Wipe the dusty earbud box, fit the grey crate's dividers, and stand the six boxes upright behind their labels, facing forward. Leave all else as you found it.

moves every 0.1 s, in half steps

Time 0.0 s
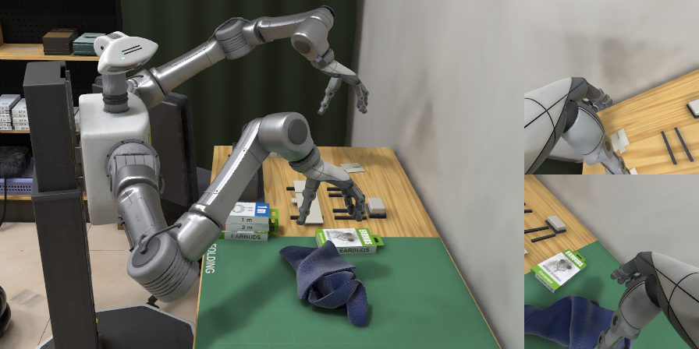C526 R533662543500600500596500527104t509490633i525612635m507613635r489613631e452662490 L555646666500600500404500473104t509510633i525388635m506387635r489387631e476611726

R496498502 L496498502
R496494502 L496496502
R498488501e500490500 L498488501e503494496
R498480501e500482500 L498480501e503484496
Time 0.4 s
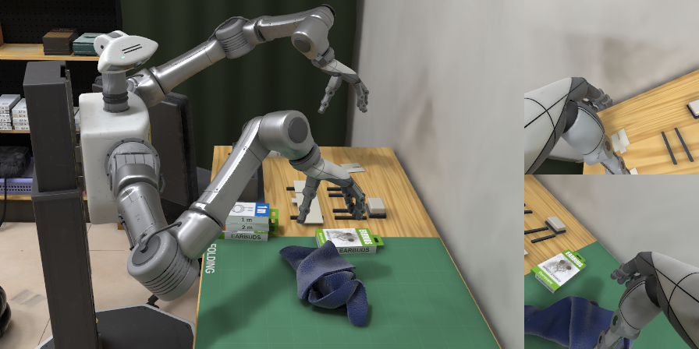C526 R533660542500600500596500527104t509490633i525612635m507613635r489613631e452661490 L555644666500600500404500473104t509510633i525388635m506387635r489387631e476610726

R496472502e500474500 L496472502e503476496
R496466502e500466500 L496466502e503470496
R496456502e500458500 L496456502e503462496
R498450501e503452501 L496450502e502458495
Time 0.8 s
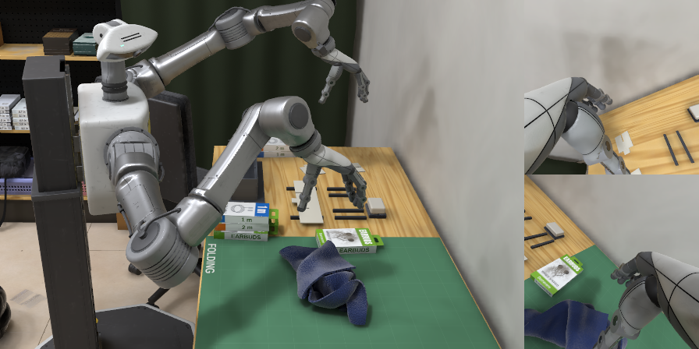C526 R533652543500600500596500527104t509490633i525612635m507613635r489613631e452654490 L555636666500600500404500473104t509510633i525388635m506387635r489387631e476603726

R498446501e503450501 L496448502e501456493
R496448502e503452501 L498450501e502458495
R496454502e500454500 L498456501e503460496
R496454502e500454500 L496456502e503460496
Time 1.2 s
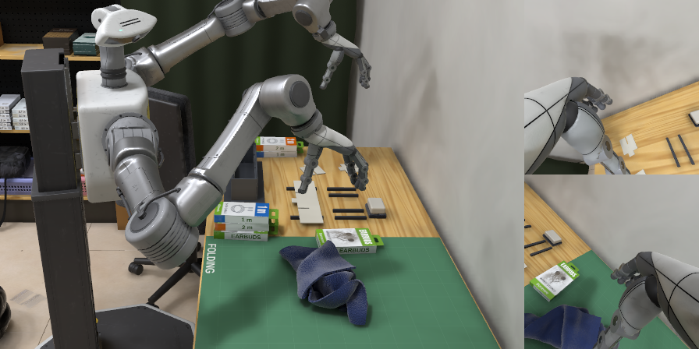C526 R533642543500600500596500527104t509490633i525612635m507613635r489613631e452644490 L555626666500600500404500473104t509510633i525388635m506387635r489387631e475593726

R498458501e500456500 L496458502e503462496
R496458502e500458500 L496456502e503462496
R496458502e500460500 L496458502e503462496
R496456502e503456501 L496456502e503462496
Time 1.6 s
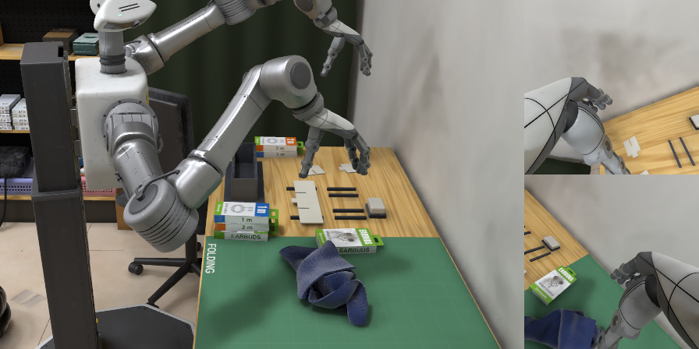C526 R533633543500600500596500527104t509490633i525612635m507613635r489613631e452635490 L555617666500600500404500473104t509510633i525388635m506387635r489387631e475584726

R498456501e500458500 L496458502e503462496
R498458501e500458500 L496460502e503462496
R496456502e500458500 L496456502e503462496
R496456502e500458500 L498456501e503462496
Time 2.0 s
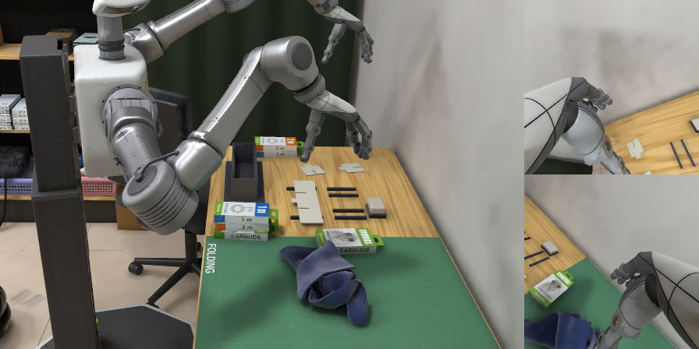C526 R533624542500600500596500527104t509490633i525612635m507613635r489613631e452626490 L555608666500600500404500473104t509510633i525388635m506387635r489387631e475575726

R496454502e500456500 L498456501e503460496
R496454502e500454500 L496454502e503458496
R496454502e500452500 L496452502e503458496
R496454502e500454500 L496454502e503458496
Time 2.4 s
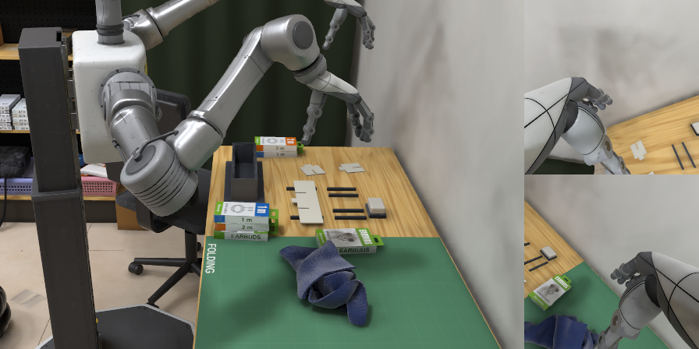C526 R533615542500600500596500527104t509490633i525612635m507613635r489613631e452616490 L555598666500600500404500473104t509510633i525388635m506387635r489387631e475566726

R496454502e500454500 L496456502e503458496
R496452502e500454500 L496454502e503458496
R496452502e503452501 L496452502e503458496
R496452502e503452501 L496452502e503458496
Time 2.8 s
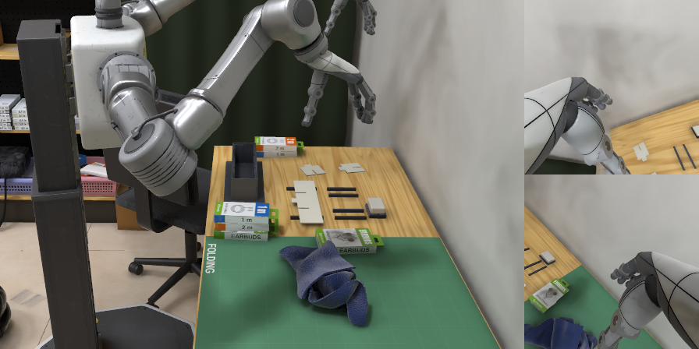C526 R533605543500600500596500527104t509490633i525612635m507613635r489613631e452606490 L555589666500600500404500473104t509510633i525388635m506387635r489387631e475556726

R496452502e500452500 L496454502e502458495
R496456502e500456500 L496456502e502460495
R496458502e500458500 L497458504e503462496
R498458501e502458499 L497458504e503462496
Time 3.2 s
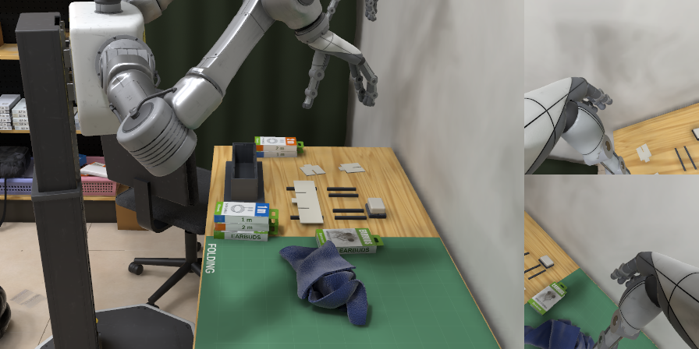C526 R533596542500600500596500527104t509490633i525612635m507613635r489613631e452597490 L555580666500600500404500473104t509510633i525388635m506387635r489387631e475547726

R498460501e500460500 L496460502e503464496
R496464502e500464500 L496466502e505466497
R496472502e498470501 L496474502e506472499
R496484502e500482500 L496484502e504484498
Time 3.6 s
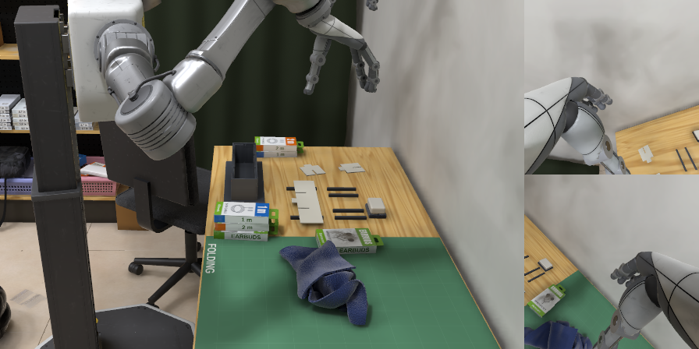C526 R534589542500600500596500527104t509490633i525612635m507613635r489613631e452590490 L555573666500600500404500473104t509510633i525388635m506387635r489387631e476539726

hold
R496496502 L496496502
hold
hold
hold
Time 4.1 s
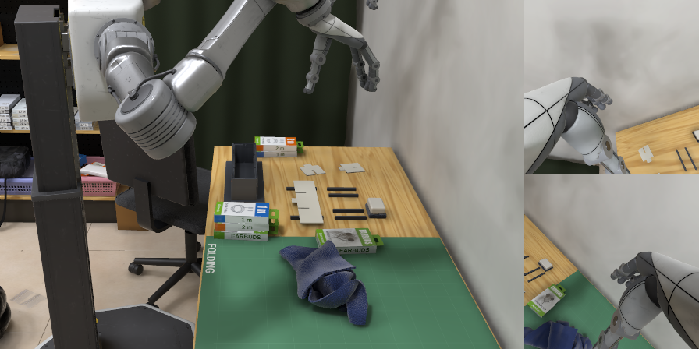C526 R533589542500600500596500527104t509490633i525612635m507613635r489613631e452589490 L555573666500600500404500473104t509510633i525388635m506387635r489387631e475538726

B500498499
B499491495
B497481490
B495471485
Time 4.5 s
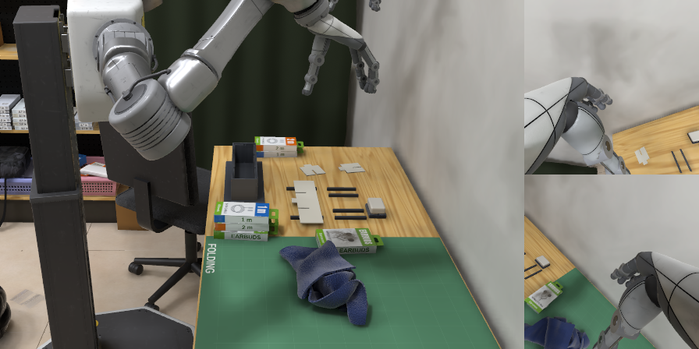C526 R532589536500600500597500525104t509490633i525612635m507613635r489613631e450590485 L556573659500600500403500475104t509510633i525388635m506387635r489387631e477538721

B493462481
B491455477
B490449473
B490445471
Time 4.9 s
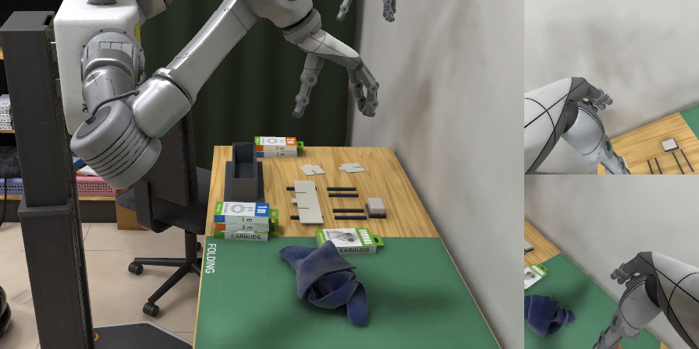C526 R526589503500600500598500518104t509490633i525612635m507613635r489613631e442590463 L559573624500600500402500482104t509510633i525388635m506387635r489387631e485538696

B490443470
B489443470
B489444471
B490448473
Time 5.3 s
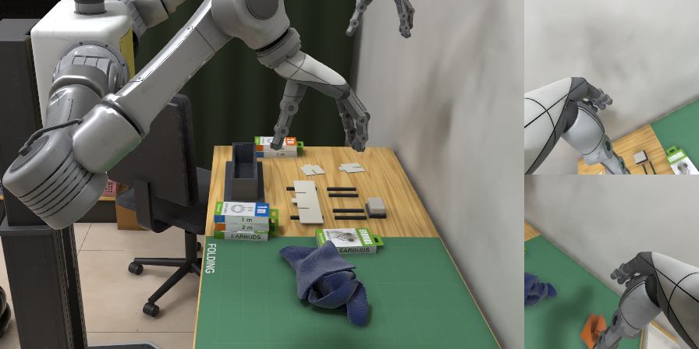C526 R516589467500600500600500510104t509490633i525612635m507613635r489613631e428589434 L559573585500600500400500490104t509510633i525388635m506387635r489387631e491538663

B492453475
B493460479
B494469483
B496477488
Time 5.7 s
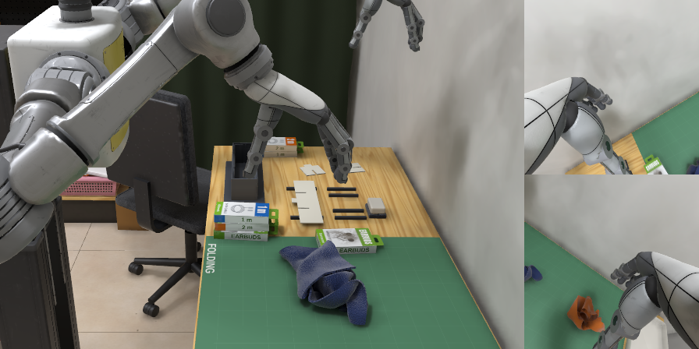C526 R507590443500600501600500504104t509490633i525612635m507613635r489613631e417589414 L558573558500600501400500496104t509510633i525388635m506387635r489387631e495538638

B498487493
hold
hold
hold
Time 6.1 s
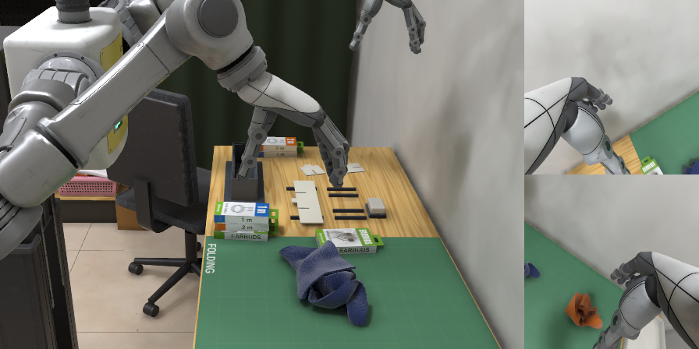C526 R506589441500600500600500503104t509490633i525612635m507613635r489613631e414589410 L557573556500600500400500497104t509510633i525388635m506387635r489387631e495538634

hold
hold
E501500
L497498503 E516500
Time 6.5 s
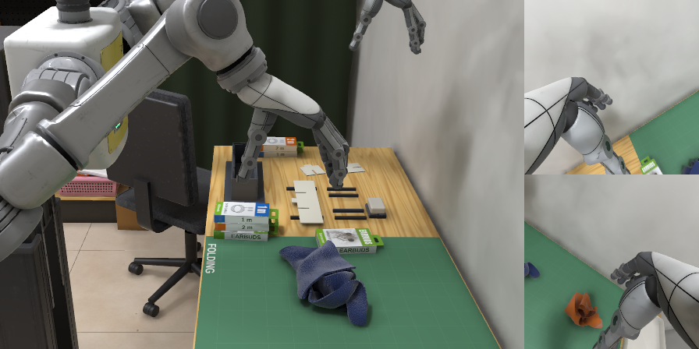C526 R506589440500600501600500503104t509490633i525612635m507613635r489613631e414589410 L557573555500600500400500497104t509510633i525388635m506387635r489387631e495538633

E544501
E578502
E606503
E620503
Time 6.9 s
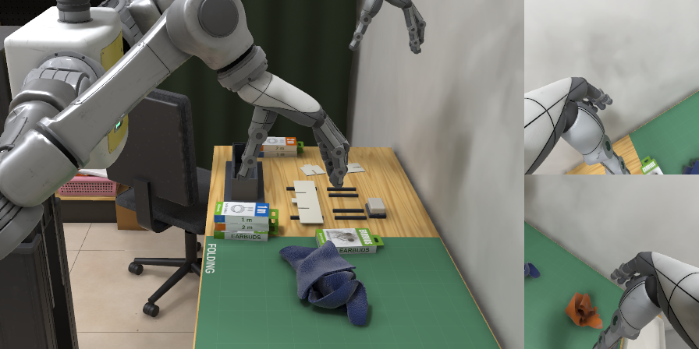C526 R506589441500600500600500503104t509490633i525612635m507613635r489613631e414589410 L557573556500600500400500497104t509510633i525388635m506387635r489387631e495538634

E616503
E593502
E558501
hold
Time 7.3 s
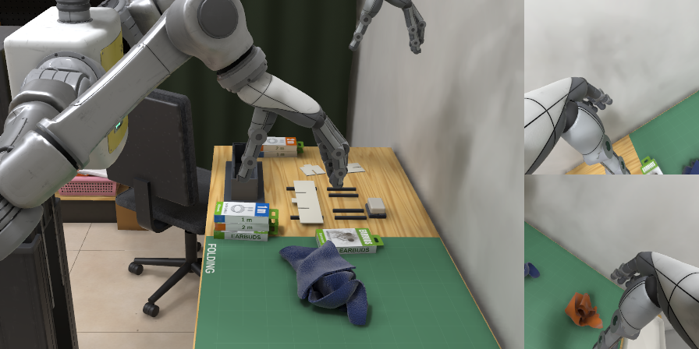C526 R506589441500600500600500503104t509490633i525612635m507613635r489613631e414589410 L557573556500600500400500497104t509510633i525388635m506387635r489387631e495538633

hold
hold
hold
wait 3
Ri499500500m500493500r500499500
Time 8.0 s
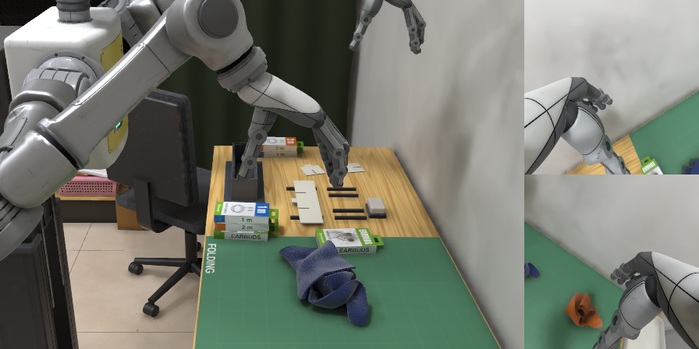C526 R506589441500600500600500503104t509490633i525612635m507613635r489613631e414589410 L557573556500600500400500497104t509510633i525388635m506387635r489387631e495538633

Ri496500500m499472494r499479500
Ri493500500m499447474r499445485
Ri493500499m500446451r500438458
Rm501469459r501459444
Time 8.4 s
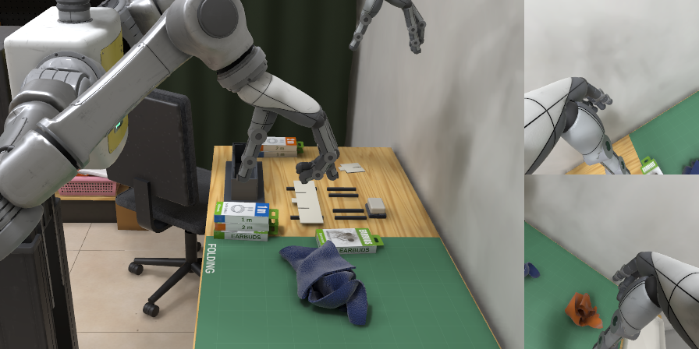C526 R506589441500600500600500503077t509490633i518610635m505557607r488557613e414589410 L557573556500600500400500497104t509510633i525388635m506387635r489387631e495538633

Ri498502499r502487459
Rm501498492
Rm500499494r501500495
R498498506500498500500t500502501i500502500 L498502504t500498500i500502500m500502500r500502500
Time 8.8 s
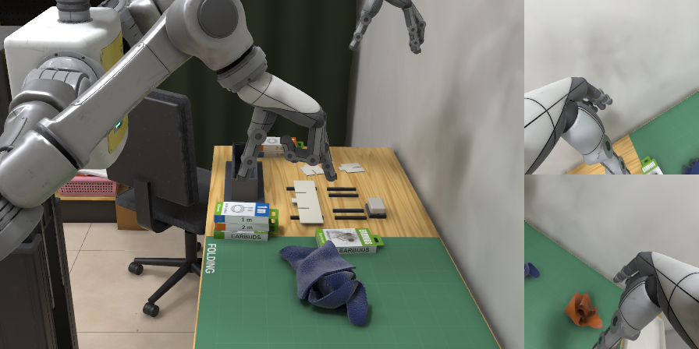C526 R506589441500600500600500503072t509490633i516609635m507547583r489544572e414589410 L557573556500600500400500497104t509510633i525388635m506387635r489387631e495538633

R499506518502486500500 L500520516t501495501i500505501m500505500r500505500
R503516532504470500500 L505544530t501492500i500508500m500508500r500508500
R509528550506452502500 L511572546t501491500i500509500m500510500r500510500
R514538566508438502500 L514594558t502490500i500510500m500511500r500510500
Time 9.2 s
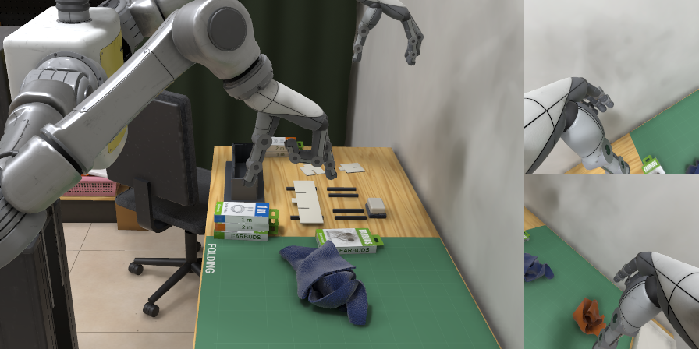C526 R507593447499600503597501524070t509492634i516610635m507547580r490544572e416591410 L559582561500600500400500497088t510501634i525397635m506396635r489396631e496543640

R516544572508430502500 L514604562t502490500i500509500m500511500r500510500
R514544572508430504500 L514604562t501495500i500510500m500510500r500510500
R512544570510430506500 L514602560500502500500t501495500i500504500m500505500r500505500
R512546570510430506500e576516514 L512604560t501495500i500504500m500504500r500504500
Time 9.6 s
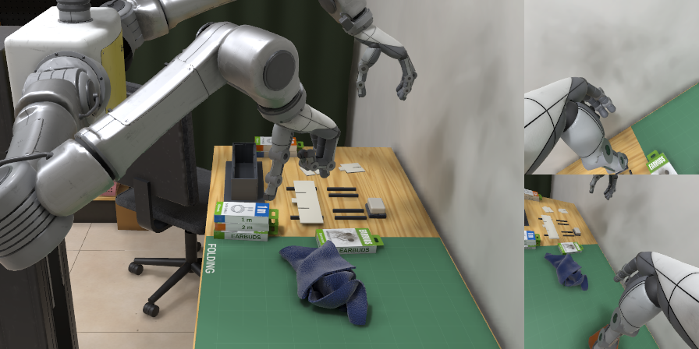C526 R511603462493600506572501569070t509492634i516611635m507547580r490544572e425591411 L563605574500600500400500498068t512492634i525408636m506408635r489408631e498554652

R514548570508430506500e595538523 L514604560t500490500i500504500
R516548572506430506500e609548533 L514604560t500499500i500501500m500501500r500501500
R516546574504430508500e617556545 L514604560t500501500i501500500r500501500
R516546574502430508500 L514604562t500502500i500499500
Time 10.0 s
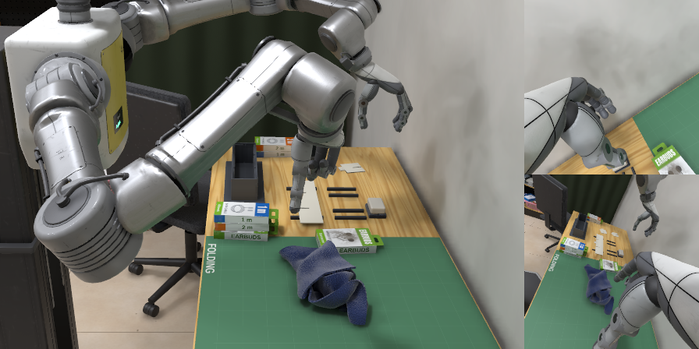C526 R514614477484599504527501596070t509492634i516611635m507547580r490544572e446600418 L566628586500600500400500498061t512488634i525410636m506410635r489409631e497566662

R514546576502432508500e610532559 L514602562
R512546574500432508500e597504555 L514602562
R512546574500430508500e598486561 L512602560
R512546576498430508500e596480567 L512604560500502498500
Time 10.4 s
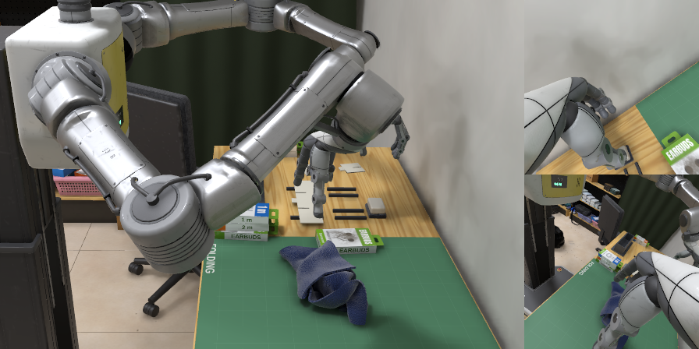C526 R517624493478597494475500597070t509492634i516611635m507547580r490544572e468602430 L570651599500600500400500498062t512488634i525410636m506410635r489410631e495578669

R514546576496432508500e594478575 L514604560
R512548574496432508500e592476583 L514604560
R512548574494432506500e588474590 L514604560
R510546574494432504500e583470598 L514598558
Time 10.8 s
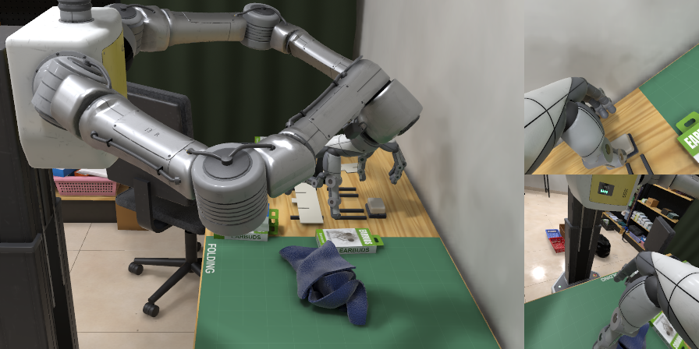C526 R521635508479595479430500572070t509492634i516611635m507547580r490544572e487597447 L574674612500600501400500499062t512488634i525410636m506410635r489410631e493591672

R510546574494432504500e577468606 L511578546
R508548574492432504500e569468612 L505556532
R508548574492430502500e563468622 L502530516
R508546572492430500500e553466624
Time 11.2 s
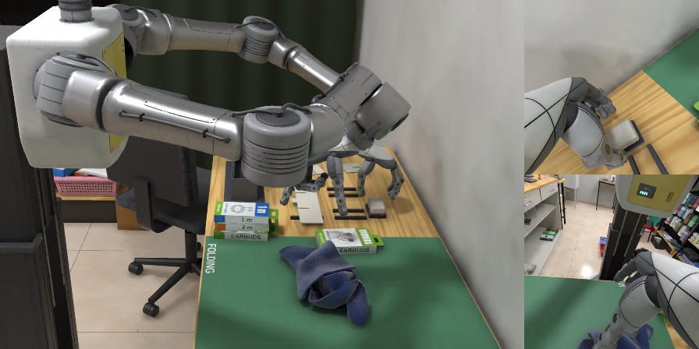C526 R524646524490593465404500528070t509492634i516611635m507547580r490544572e502590470 L576688620500600500400500499062t512488634i525410636m506410635r489410631e492599673

R508546572492430498500e543466625
R506548570492432498500e532470629
R506546570492430498500e522466633
R506548568492430496500e512470630
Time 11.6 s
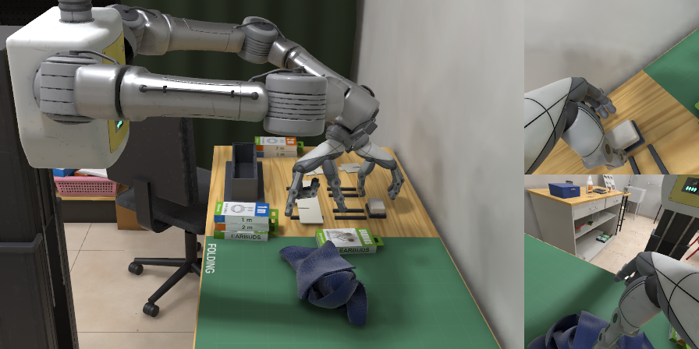C526 R527657539510591459403500476070t509492634i516611635m507547580r490544572e509582498 L576688620500600500400500499062t512488634i525410636m506410635r489410631e492599673

R506548568492432494500e502476626
R506548566494430494500e497500608
R506550566496430494500e494524588
R506554564496430494500e492534572
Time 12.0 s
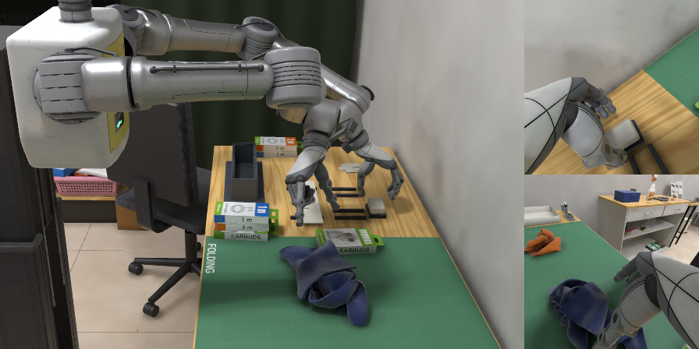C526 R530667554534588465428500431070t509492634i516611635m507547580r490544572e509581521 L576688620500600500400500499062t512488634i525410636m506410635r489410631e492599673

R508554564496430492500e488534564 Le502506494
R506558564498430490500e486534558
R506566564500430490500e487540546
R506572560500432490500e487548538
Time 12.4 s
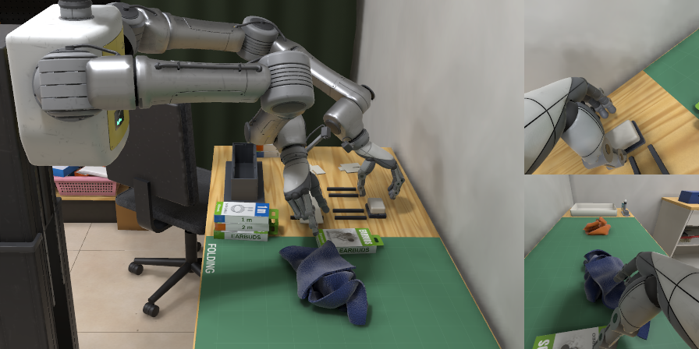C526 R534680569552584485472500404070t509492634i516611635m507547580r490544572e506587534 L576687620500600500400500499062t512488634i525410636m506410635r489410631e492599673

R505566548500444492500e487542532
R503548534502460494500
R500528516504478498500
hold
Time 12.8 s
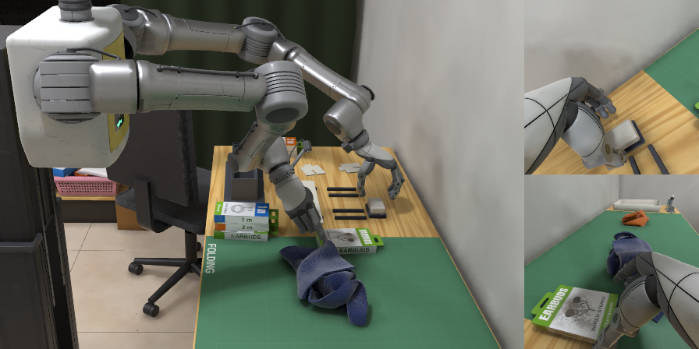C526 R535691578557582502503500400070t509492634i516611635m507547580r490544572e504594539 L576688620500600500400500499062t512488634i525410636m506410635r489410631e492599673

hold
hold
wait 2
L496496498
R496496496
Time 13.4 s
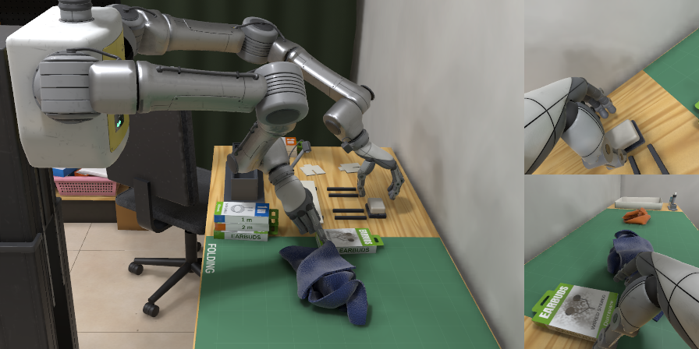C526 R535691578557582503504501400070t509492634i516611635m507547580r490544572e504594539 L576688620500600500400500499062t512488634i525410636m506410635r489410631e492599673

L496496498
L496496498
hold
hold
R498514498t500501500i500493501 L498514498t501496500i500503500m500503500r500503500
